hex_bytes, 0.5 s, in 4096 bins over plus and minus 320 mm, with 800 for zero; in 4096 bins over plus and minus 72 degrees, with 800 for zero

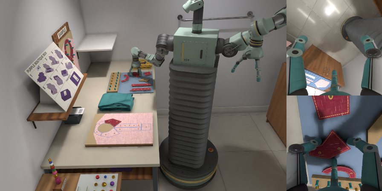R -119 1046 1981, 0 100 -1, -34 -1 -94, 76, tips 0 -46 147, 40 23 147, -40 23 147. L 538 592 1088, 0 100 0, -94 0 34, 142, tips 0 82 147, 71 -41 147, -71 -41 147. Base. Camera 1073, -3 55 84, 100 5 0

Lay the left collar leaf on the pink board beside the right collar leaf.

800802804800806803A4280081E7FD7E77EE7FD8197F27FD800800800800800800000800800800800800800800800800800800800
